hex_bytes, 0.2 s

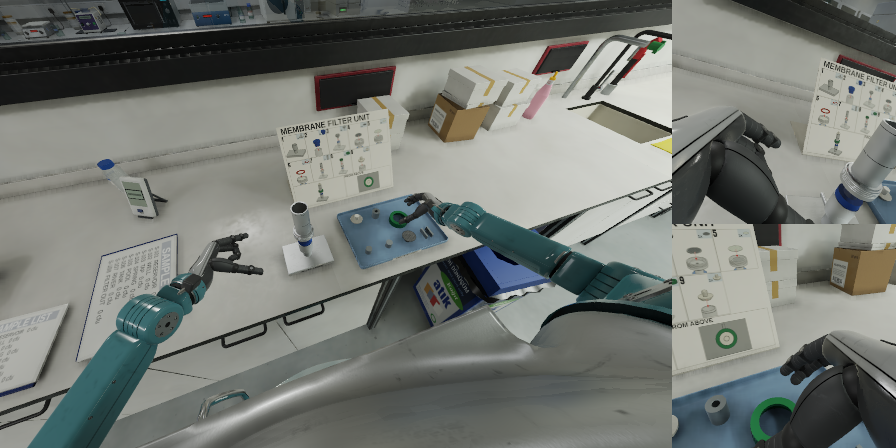R 235 563 503, -61 75 26, 39 0 92, 81, tips 15 -1 125, 21 95 126, 4 95 125. L -212 479 289, 75 50 44, 50 0 -86, 72, tips 15 12 123, 16 -106 124, 6 -44 74. Base. Camera 653, 0 78 62, 100 0 0

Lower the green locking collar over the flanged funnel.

6DB8BE85E7E47CF82D255800800800800800800800800800800800800800800800410800800800800800800800800800800800800
